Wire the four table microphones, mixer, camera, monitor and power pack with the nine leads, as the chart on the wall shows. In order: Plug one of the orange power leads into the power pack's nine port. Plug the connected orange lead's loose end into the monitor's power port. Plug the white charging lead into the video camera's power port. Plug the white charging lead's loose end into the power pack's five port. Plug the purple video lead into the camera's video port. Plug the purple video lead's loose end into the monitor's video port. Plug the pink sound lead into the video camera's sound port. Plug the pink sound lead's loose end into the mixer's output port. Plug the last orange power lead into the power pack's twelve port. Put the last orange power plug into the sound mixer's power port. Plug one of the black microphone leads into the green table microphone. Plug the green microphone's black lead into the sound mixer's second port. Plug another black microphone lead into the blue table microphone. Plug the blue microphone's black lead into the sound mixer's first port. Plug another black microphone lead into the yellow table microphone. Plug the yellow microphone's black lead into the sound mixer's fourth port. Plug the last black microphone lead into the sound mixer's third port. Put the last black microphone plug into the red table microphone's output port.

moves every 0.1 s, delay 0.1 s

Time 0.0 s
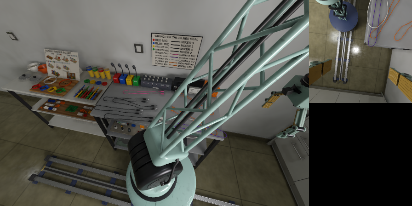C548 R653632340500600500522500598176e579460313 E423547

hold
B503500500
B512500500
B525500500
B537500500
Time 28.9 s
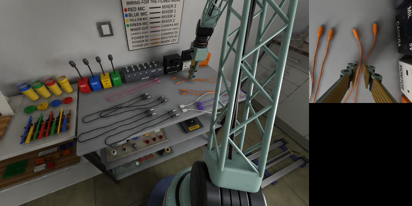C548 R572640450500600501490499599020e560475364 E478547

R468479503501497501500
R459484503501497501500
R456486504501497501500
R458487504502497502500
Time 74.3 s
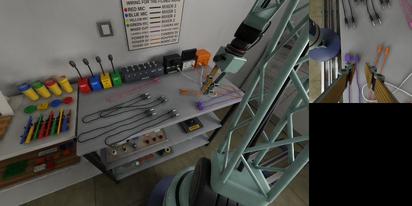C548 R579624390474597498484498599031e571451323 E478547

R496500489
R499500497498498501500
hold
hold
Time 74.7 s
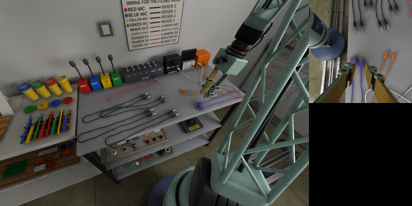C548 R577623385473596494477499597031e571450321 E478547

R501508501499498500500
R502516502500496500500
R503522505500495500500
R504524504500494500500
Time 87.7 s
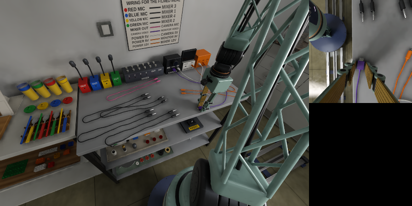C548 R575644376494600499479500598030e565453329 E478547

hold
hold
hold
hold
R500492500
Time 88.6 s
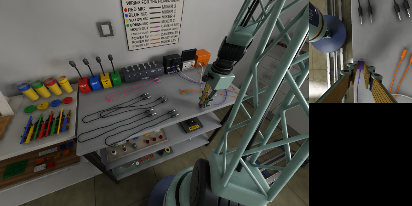C548 R575637376494600499483499598021e563449322 E478547

R500473533499517500500
R500484542500517501500
R500492545501518501500
R500497547501519501500
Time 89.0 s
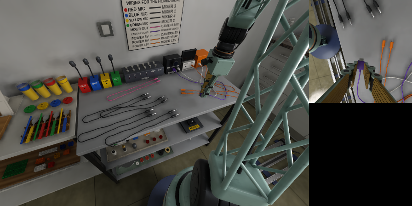C548 R575625389494600500507501600021e561448319 E478547

R500499547501518500500
R500500547502518500500
R500501546502518500500
R500501546502518500500
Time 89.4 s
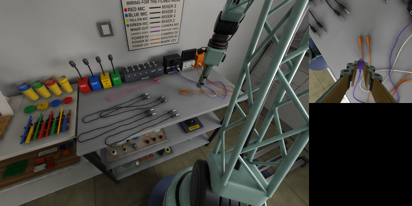C548 R575624409494600500535502594021e561453331 E478547

R500501547502518500500
R500500547503518500500
R500501546503518500500
R500501546502518499500
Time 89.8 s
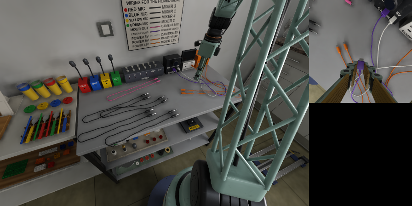C548 R576624430495600502559502581021e562460343 E478547

R500502546502518499500
R499504546502518500500
R497506546502518500500
R496509544502517500500
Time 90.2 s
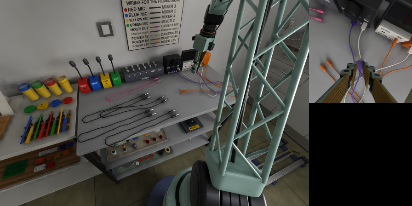C548 R576624450496600503579501561021e562468355 E478547

R495511540503516499500
R495513534503514499500
R494515528502510500500
R494515521502506500500
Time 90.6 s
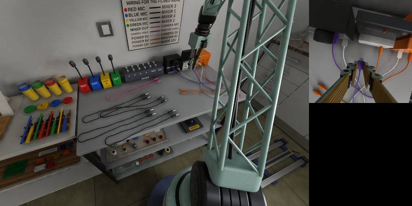C548 R574628467498600504592501540021e561477368 E478547

R494513516
R496509511
R497508507
R498505503
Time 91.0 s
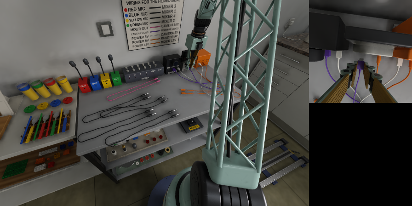C548 R571634475498600505594500535021e560483374 E478547

hold
R500499500
hold
hold
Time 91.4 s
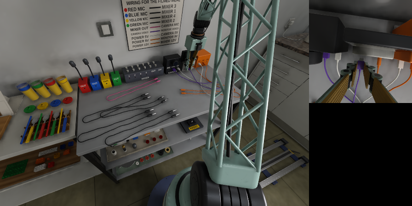C548 R571635476498600506594500535021e560484375 E478547

R499500503
R498500506
R497500508
R497500508
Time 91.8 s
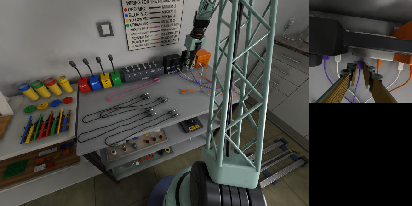C548 R570635477498600505594500535021e559485375 E478547

R497500508
R497501508
R497500509502500500500
R497500511
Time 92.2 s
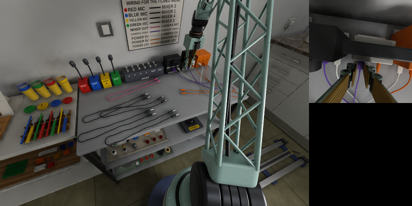C548 R569635480499600505594499535021e559486377 E478547

R497500510
hold
hold
R499500505
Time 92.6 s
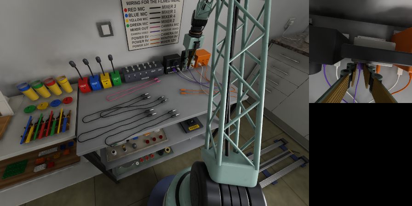C548 R569635481498600504594500535021e558488379 E478547

R500500503
R500500502
R500500501
R500500500
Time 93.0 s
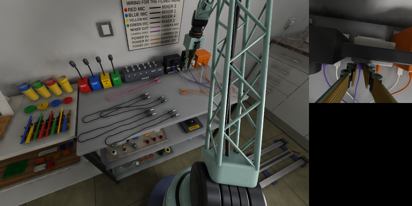C548 R569635481498600506594500535021e559487378 E478547

hold
hold
R501500500500500500512
hold
hold
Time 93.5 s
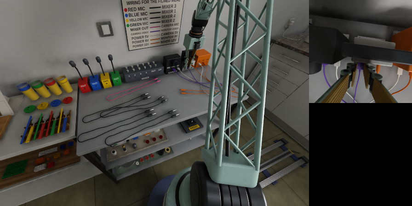C548 R569635481498600506594500535021e559487377 E478547

hold
hold
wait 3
R500492498
R501483494
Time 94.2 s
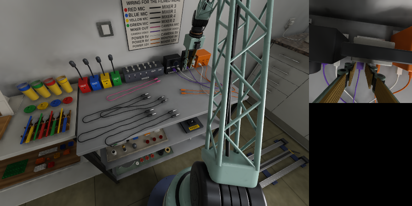C548 R569635481498600506594500535033e559487377 E478547

R505476485
R508478478500501500491
R504484472500507500500
R495492471499513501500
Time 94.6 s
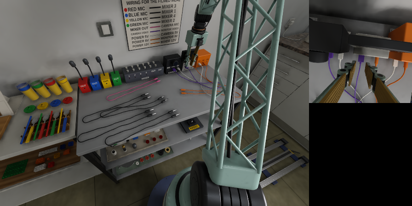C548 R571626475498600507594499535033e559479370 E478547

R484497475499517500500
R476498480499518500500
R470499485499518500500
R469500487499517500500
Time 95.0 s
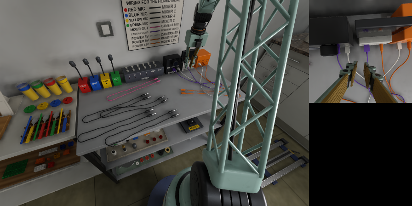C548 R565624464499600508599500511024e555471361 E478547

R468500489500517500500
R468500489500517501500
R468500490499517501500
R468500491499517501500
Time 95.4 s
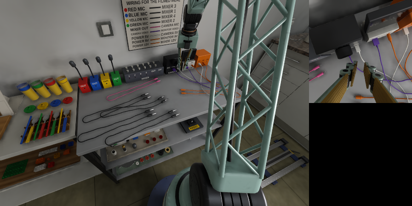C548 R551624459502600509599500484024e547468357 E478547

R468500491500518500500
R468500490500518500500
R467500490500517501500
R468500490500517501500
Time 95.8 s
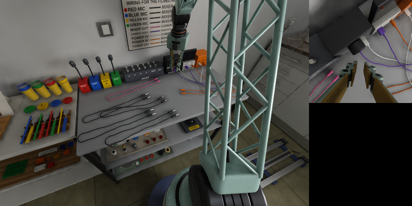C548 R537624454505600508591499458024e539466355 E478547

R468501490500517501500
R468501490500517500500
R468500491500517500500
R468500491500517501500
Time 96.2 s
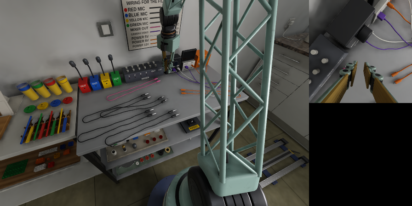C548 R523624450507599508576500435024e530466353 E478547

R473500492500515501500
R480500494500511501500
R489500497499506501500
hold
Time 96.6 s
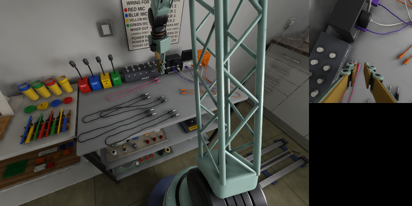C548 R511624447509599507560500420024e524465352 E478547

hold
hold
R498508499500501500500
R496515498500502500500
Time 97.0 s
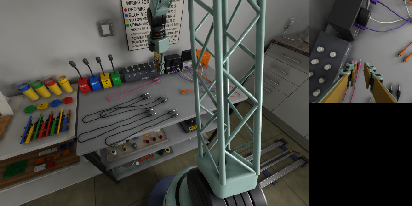C548 R510624446508599506558500419024e523466352 E478547

R494522497500503500500
R493525496500504500500
R493526496501504500500
R495524496501504500500
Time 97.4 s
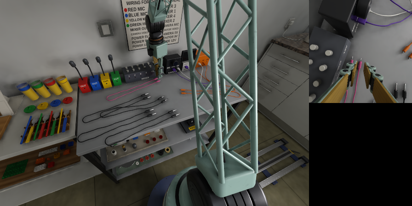C548 R508633445509599505554500416024e521469356 E478547

R497519498
R498516500
R500512499
R500508499
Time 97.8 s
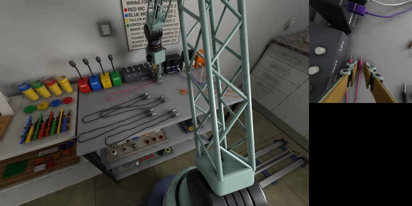C548 R506642444509599505551500414024e519473360 E478547

hold
R500502500500500500490
R500502500500500500490
R500502500500500500490
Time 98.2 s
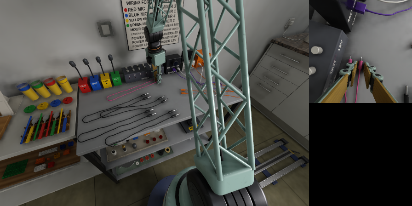C548 R506644444509599506551500414024e518474361 E478547

R500502500500500500490
R500501500500500500487
R500501500
hold
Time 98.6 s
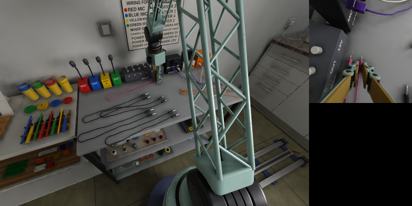C548 R506644444509599505551500414011e518474361 E478547

hold
hold
hold
R501492499
R501484498500499500500
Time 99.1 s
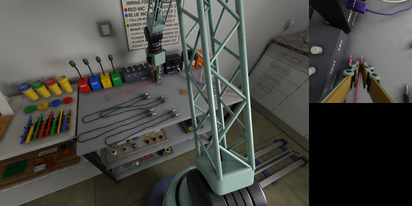C548 R506644444509599505551500414010e518474361 E478547

R502478496499495499500
R502480497497489498500
R503482498495485497500
R505483499495484496500
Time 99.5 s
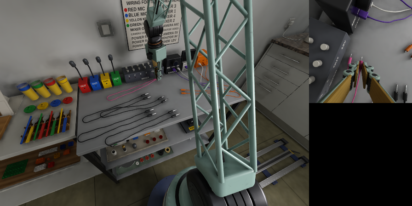C548 R507635443510599505561498421010e520470357 E478547

R507485500495484495500
R508486501496483495500
R510488502496483495500
R512489502497483495500
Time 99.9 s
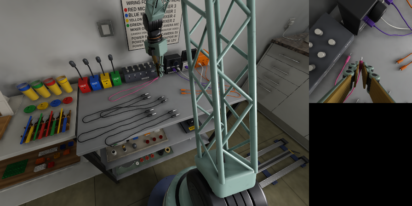C548 R510628443515599501579489440010e520468355 E478547

R514491503497484495500
R515493505498484495500
R515496505498483494500
R516497505498483494500
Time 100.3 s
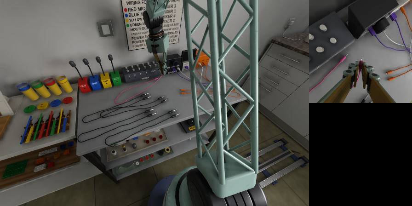C548 R517625444521598502591481463010e521468354 E478547

R516498506499483494500
R516500506500483494500
R515501506500483494500
R515502507500483493500
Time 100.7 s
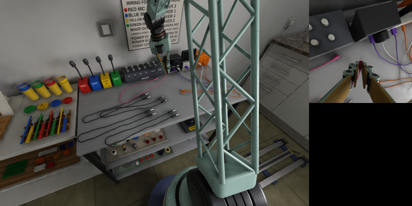C548 R524624447528596507596473488010e521467354 E478547

R515503508501483493500
R514504509501483494500
R513506510501483494500
R510508511502484495500
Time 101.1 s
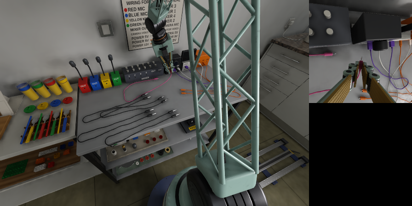C548 R530626451533593514593465513010e522467354 E478547

R507510511503485495500
R504512511503486495500
R500514512502492497500
R498515511
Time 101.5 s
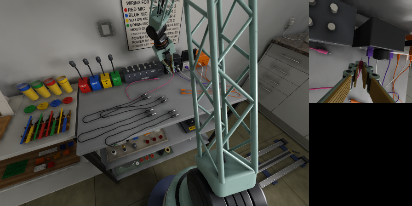C548 R533631456536590524585458532010e522469355 E478547

R497512509500500500500
R498508506
R499504503
hold
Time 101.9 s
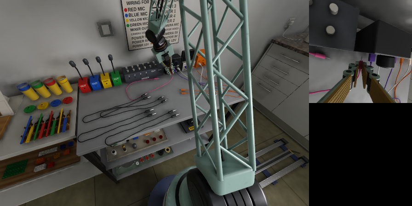C548 R532635459536590524585457532010e520473360 E478547

R500500500
hold
R500500501
R499500503
R498500506
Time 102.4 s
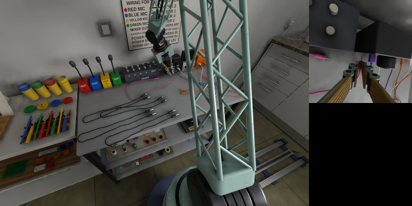C548 R532635459536590525585458532010e520473361 E478547

R497500508
R497500507
R497500507
R497500507501499500500
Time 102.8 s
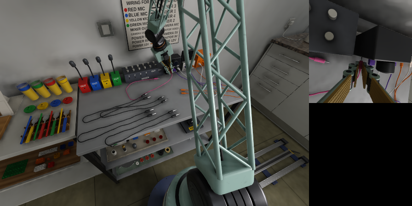C548 R531636462536590524585458532010e520474362 E478547

R497501508
R497501508
R497500509
R496500511
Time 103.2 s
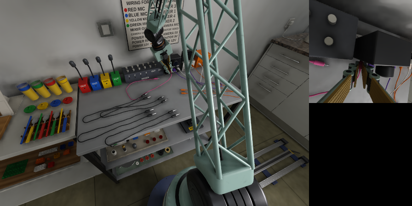C548 R530635465536590524585457532010e519475364 E478547

hold
R498501507
hold
hold
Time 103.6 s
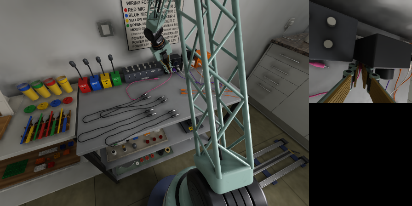C548 R529635466536590524584457532010e519476365 E478547

R498501505
R499501503
R500501502
R500500500
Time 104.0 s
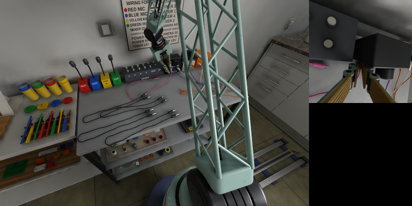C548 R529635466536590525584457532010e519476364 E478547

hold
R500500499
hold
R500500499
